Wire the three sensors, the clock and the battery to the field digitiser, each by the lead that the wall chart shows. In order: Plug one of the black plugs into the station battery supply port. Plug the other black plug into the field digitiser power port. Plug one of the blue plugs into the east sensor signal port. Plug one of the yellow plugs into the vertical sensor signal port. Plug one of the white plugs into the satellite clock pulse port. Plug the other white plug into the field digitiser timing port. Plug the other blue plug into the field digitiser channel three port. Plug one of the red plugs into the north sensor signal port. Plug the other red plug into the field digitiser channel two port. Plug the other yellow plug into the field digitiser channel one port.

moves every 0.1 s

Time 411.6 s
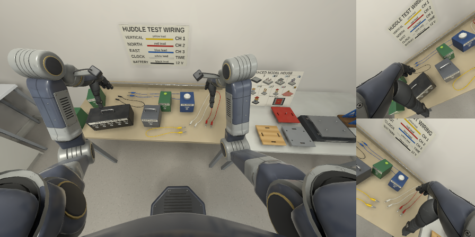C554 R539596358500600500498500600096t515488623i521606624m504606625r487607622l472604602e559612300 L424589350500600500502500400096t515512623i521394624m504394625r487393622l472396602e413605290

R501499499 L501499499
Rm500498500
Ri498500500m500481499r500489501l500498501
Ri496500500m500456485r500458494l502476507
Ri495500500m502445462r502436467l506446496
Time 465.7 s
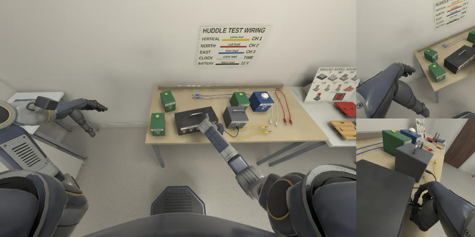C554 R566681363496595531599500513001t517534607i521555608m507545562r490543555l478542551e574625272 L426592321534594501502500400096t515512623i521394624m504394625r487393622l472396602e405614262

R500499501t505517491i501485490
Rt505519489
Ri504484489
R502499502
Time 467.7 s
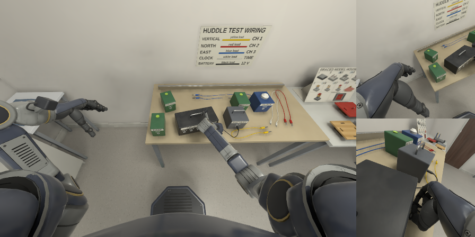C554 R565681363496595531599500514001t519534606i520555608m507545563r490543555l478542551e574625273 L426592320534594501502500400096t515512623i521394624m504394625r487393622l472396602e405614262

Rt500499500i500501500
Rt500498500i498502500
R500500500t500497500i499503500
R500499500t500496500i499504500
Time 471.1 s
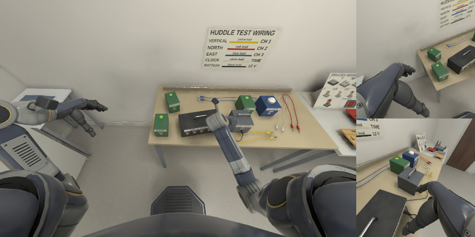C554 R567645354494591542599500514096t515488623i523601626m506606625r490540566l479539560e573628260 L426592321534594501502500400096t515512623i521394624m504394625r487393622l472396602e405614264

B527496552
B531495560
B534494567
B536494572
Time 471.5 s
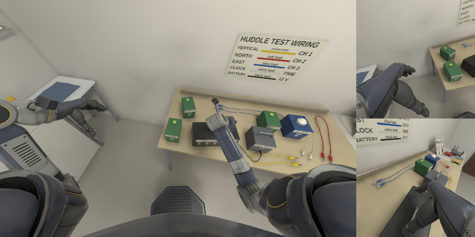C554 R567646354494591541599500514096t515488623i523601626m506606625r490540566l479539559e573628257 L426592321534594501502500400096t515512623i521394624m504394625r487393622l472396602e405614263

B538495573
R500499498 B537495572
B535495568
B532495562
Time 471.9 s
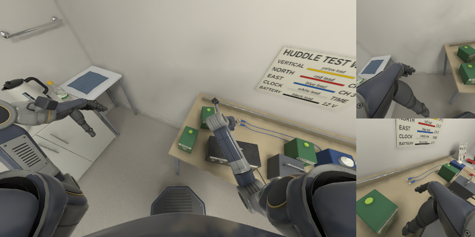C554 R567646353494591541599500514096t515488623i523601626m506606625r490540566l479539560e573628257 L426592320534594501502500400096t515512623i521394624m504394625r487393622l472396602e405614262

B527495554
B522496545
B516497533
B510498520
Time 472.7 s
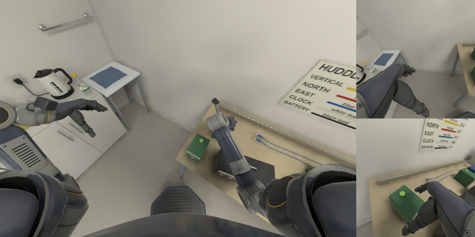C554 R567645353494591542599500514096t515488623i523601626m506606625r490540566l479539559e573628261 L426592320534594501502500400096t515512623i521394624m504394625r487393622l472396602e405614262

B511515492
B520528485
B525536481
B526538481
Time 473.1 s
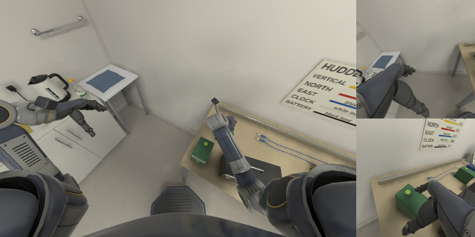C554 R567646354494591541599500514096t515488623i523601626m506606625r490540566l479539560e574628261 L426592321534594501502500400096t515512623i521394624m504394625r487393622l472396602e406614260

B523533484
B515521489
hold
hold
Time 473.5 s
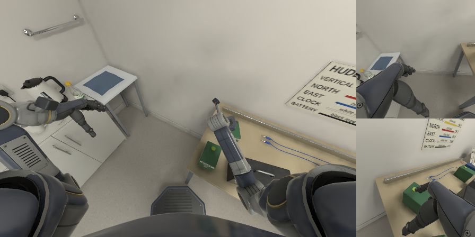C554 R569645352495591541599499514096t515488623i523601626m506606625r490540566l479539559e575628259 L428593320534594500501500400096t515512623i521394624m504394625r487393622l472396602e407614261

hold
hold
hold
hold
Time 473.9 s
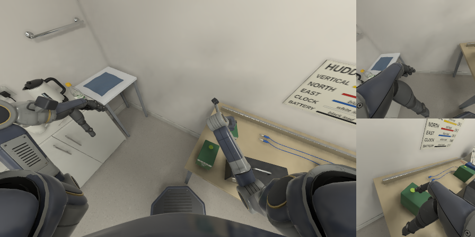C554 R567646354494591541599500514096t515488623i523601626m506606625r490540566l479539559e573628262 L426592321534594501502500400096t515512623i521394624m504394625r487393622l472396602e405614262

hold
hold
hold
hold
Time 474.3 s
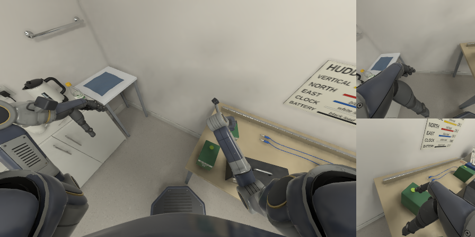C554 R567645353494591542599500514096t515488623i523601626m506606625r490540566l479539559e573628261 L426592320534594501502500400096t515512623i521394624m504394625r487393622l472396602e405614262

R505501500497502500500
R510502502494504499500
R516502502491507499500
R522503502487509500500
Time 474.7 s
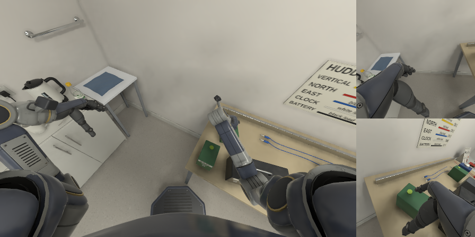C554 R573647354499595531600500506096t515488623i523601626m506606625r490540566l479539559e576626267 L426592321534594501502500400096t515512623i521394624m504394625r487393622l472396602e405614262

R527504503484511500500
R530505503483512500500
R528504502485511501500
R522503502488509502500
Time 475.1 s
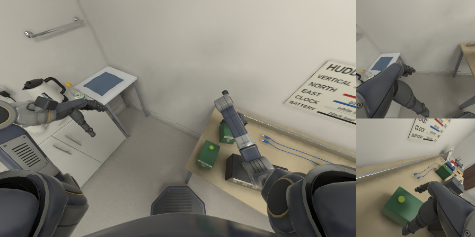C554 R585649354501600508599500489096t515488623i524601626m506606625r490540566l479539559e581620280 L426592320534594501502500400096t515512623i521394624m504394625r487393622l472396602e405614262

R516502501491506501500
R510501500494504501500
R506500499
hold
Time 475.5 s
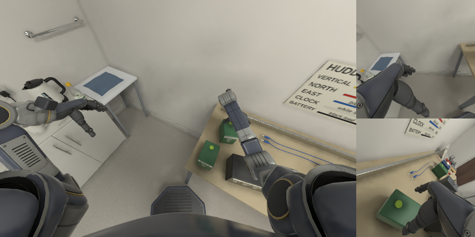C554 R589650355500600500599500483096t515488623i524601626m506606625r490540566l479539559e582617285 L426592320534594501502500400096t515512623i521394624m504394625r487393622l472396602e405614262

R501499499500500500500
hold
R500501499
R499508499e501499500
R499515499
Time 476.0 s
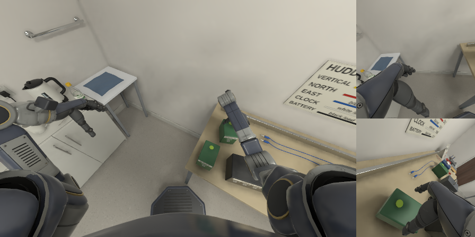C554 R589651355500600500599500483096t515488623i524601626m506606625r490540566l479539559e582617285 L426592320534594501502500400096t515512623i521394624m504394625r487393622l472396602e405614262

R500519499
R499521499
R499520499
R500518499
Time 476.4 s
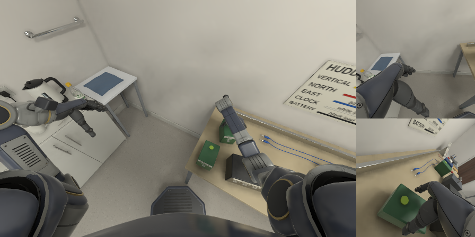C554 R588661355500600500599500483096t515488623i524601626m506606625r490540566l479539559e581618283 L426592320534594501502500400096t515512623i521394624m504394625r487393622l472396602e405614262

R500515499
R500512499
R500508499500500500500i500504499
Ri500504499
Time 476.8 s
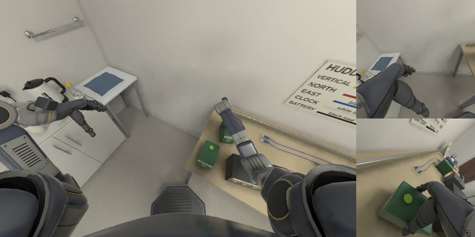C554 R589666355500600500599500483096t515487623i524604625m506606625r490540566l479539559e580619283 L426592320534594501502500400096t515512623i521394624m504394625r487393622l472396602e405614262

hold
Ri500503499
Ri501500500
Rt501501501i500499501
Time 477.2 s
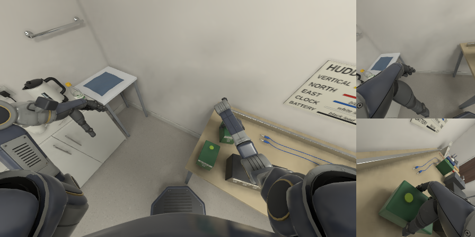C554 R588666355500600500599500483096t514487623i524607624m506606625r490540566l479539559e580619283 L426592320534594501502500400096t515512623i521394624m504394625r487393622l472396602e405614262

Rt501506502i500496501m500498500
Rt501502501i500494502m500495500
Ri499500500
Ri500501500m500495500
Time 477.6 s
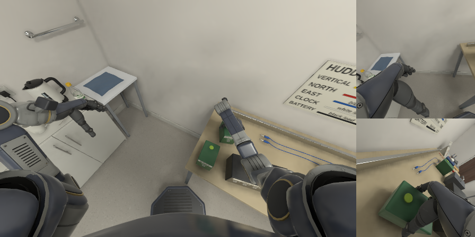C554 R588666355500600500599500483096t515485622i524605625m506602625r490540566l479539559e580619283 L426592320534594501502500400096t515512623i521394624m504394625r487393622l472396602e405614262

Rt500503501m500495500
Rm500495500
Rm500495500
Rm500495500
Rt500508502i500496501m500499500
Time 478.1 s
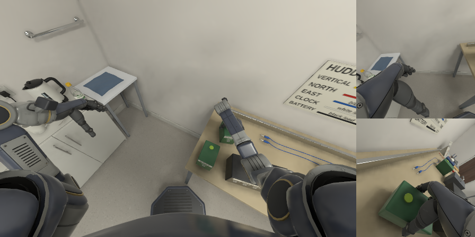C554 R588666355500600500599500483096t515487623i524606624m506596625r490540566l479539559e580619283 L426592320534594501502500400096t515512623i521394624m504394625r487393622l472396602e405614262

Rt500523505i499489503m500493500r500500498l500500499
Rt501536504i499483504m500486499r500500497l500500497
Rt501541502i499482503m500481498l501500497
Rt501539502r500500497
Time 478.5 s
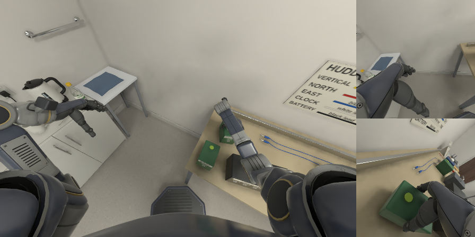C554 R588666355500600500599500483089t515495625i524601626m506596625r490540563l479539557e580619283 L426592320534594501502500400096t515512623i521394624m504394625r487393622l472396602e406614262

R502496499t501536501i499481503m500480498r500500497l501501497
R502491500500501500500i499483503m499479498
R503489504500504499500m499479498r500500497
R503488508501506499500r500500497l500500498
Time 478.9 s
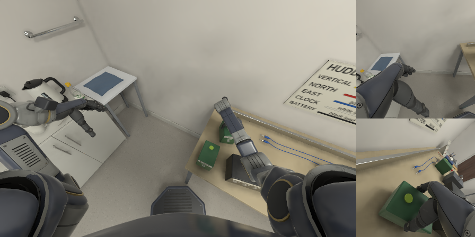C554 R588665355499600499598500481087t513496624i523599626m506596625r491540560l479540554e579618284 L426592320534594500502500400096t515512623i521394624m504394625r487393622l472396602e405614261

R502488511501507499500
R502490512501508499500
R502491513501508499500t503536501m500482498r499501498l500501499
R502492514501508499500
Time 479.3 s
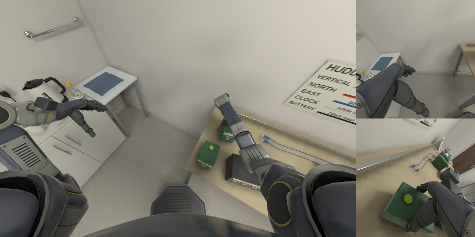C554 R589664360499600498595500469087t509496624i524599626m505597625r490541558l479540552e578615291 L426592320534594501502500400096t515512623i521394624m504394625r487393622l472396602e405614262

R502495513502508499500t508536502l500501499
R501500512502506499500
R501504509t513535502m501480499r500501499l500501499
R501508507501501500500t517535502i498484503
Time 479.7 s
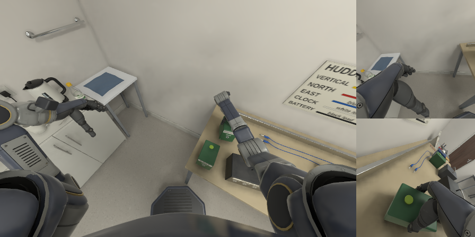C554 R589664363500600499593500462087t504497624i524600626m505598625r490541557l478541551e577612297 L426592321534594501502500400096t515512623i521394624m504394625r487393622l472396602e406614263

R501509506t510535502i499484503m501480499r500502499
R501508507
hold
hold
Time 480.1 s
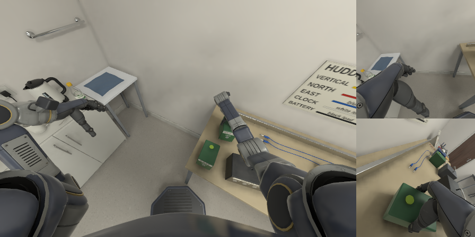C554 R590665364500600499592500462087t502498623i523601626m504598625r490543556l478542551e577611298 L426592321534594501502500400096t515512623i521394624m504394625r487393622l472396602e406614264

Rt510529503i500485503m501483499
Rt505512502i500494501m501493500
Rt500499500i500501500m500501500
Rt501498500i500502499m500501500
R501503505500500500500t502496500i501502499m500502500
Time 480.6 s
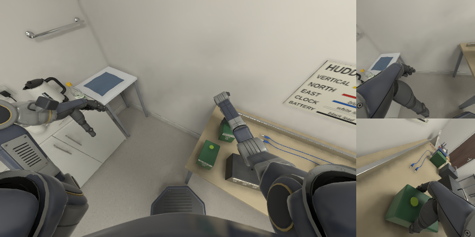C554 R589666364500600500592500462093t500496623i522606624m504601625r490543556l478542551e576611297 L426592321534594501502500400096t515512623i521394624m504394625r487393622l472396602e405614263

Rt502497500m500503501
R498501500t508495500m501506500r500499504l500499503
Rt512496501i502499501
Rt514496501i503499501m502502500r500498507l501498506
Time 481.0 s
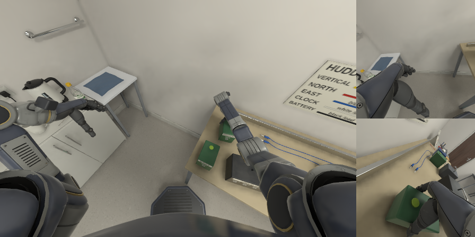C554 R590666364500600500592500461096t507489622i522606624m505606625r490542559l478541553e576611297 L426592321534594501502500400096t515512623i521394624m504394625r487393622l472396602e405614262

Rt511498500l500499503
Rt505500500m501500500r500501503l500500503
Rt501501501r500500502l500500502
Rt500503501r500500502
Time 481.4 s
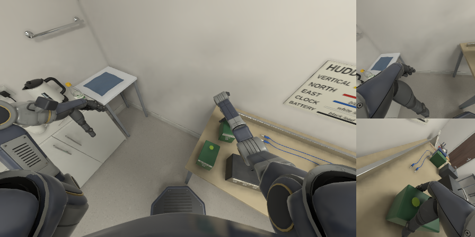C554 R589666364500600500592500461096t515486622i524607624m506606625r490542564l478540557e576611297 L426592320534594501502500400096t515512623i521394624m504394625r487393622l472396602e405614262

Rt500503501
Ri501497501l501500501
Rt500499500r500499501
hold
Rl500499501
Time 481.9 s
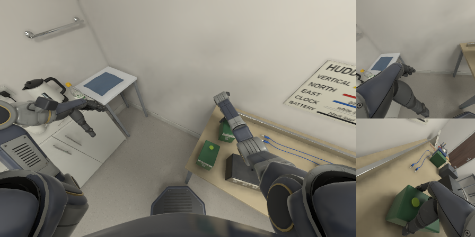C554 R589666364500600500592500461096t515487623i524606624m506606625r490540566l479540559e576611297 L426592320534594501502500400096t515512623i521394624m504394625r487393622l472396602e405614262

R498500500i500498501
R498493500
R499484500t500501500
R500470500e508495503
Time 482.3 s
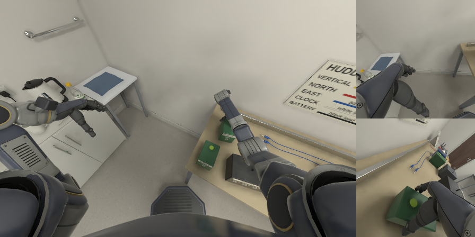C554 R589661364500600500592500461096t515487623i524604625m506606625r490540566l479539560e576611297 L426592320534594501502500400096t515512623i521394624m504394625r487393622l472396602e405614262

R500461499i499500500e510492505
R500467498i499501499
R501480498i500502499
R499486502501499500500e491501503
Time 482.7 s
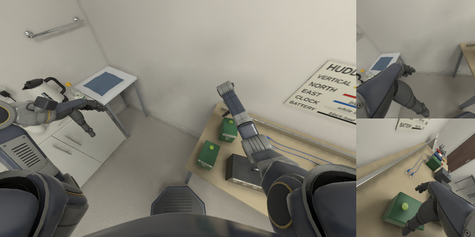C554 R589648364500600500592500461096t515488623i524605624m506606625r490540566l479539560e579608299 L426592320534594501502500400096t515512623i521394624m504394625r487393622l472396602e405614262

R498486504e472508502
R500489498499500500500e462512500
R501491494e471508500
R501490496e483502502
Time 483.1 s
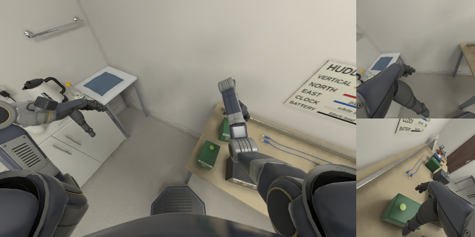C554 R589644364499600500593501462096t515488623i524606624m506606625r490540566l479539560e567612298 L426592320534594501502500400096t515512623i521394624m504394625r487393622l472396602e405614262

R501487498500501499500e484499504
R501486499e481498506
R501489499e485498504
hold
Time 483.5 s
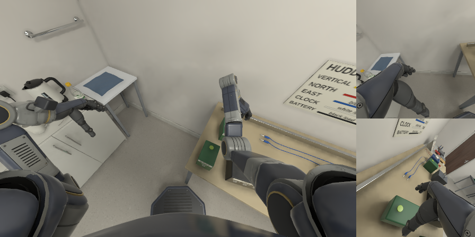C554 R589638364500600500592500461096t515488623i524606624m506606625r490540566l479539560e560612300 L426592320534594501502500400096t515512623i521394624m504394625r487393622l472396602e405614262

hold
R500500499
hold
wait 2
R499499500
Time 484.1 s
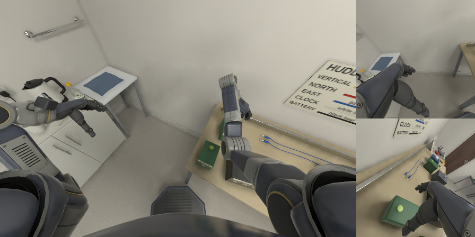C554 R589638364500600500592500461096t515488623i524606624m506606625r490540566l479539560e560612300 L426592320534594501502500400096t515512623i521394624m504394625r487393622l472396602e405614262

hold
hold
R501500498
hold
hold
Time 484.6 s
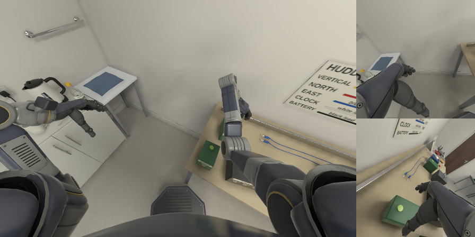C554 R589638364500600500592500461096t515488623i524606624m506606625r490540566l479539560e560612300 L426592320534594501502500400096t515512623i521394624m504394625r487393622l472396602e405614262

hold
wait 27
R500508496500498500500
R500519492500496500500
R500529488500494500500
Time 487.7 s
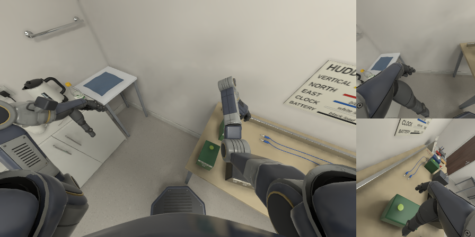C554 R589643362500600500593500464096t515488623i524606624m506606625r490540566l479539560e560614297 L426592320534594501502500400096t515512623i521394624m504394625r487393622l472396602e405614262

R500535487501494500500
R500534489501495500500
R500528493500497500500
R500524496500498500500
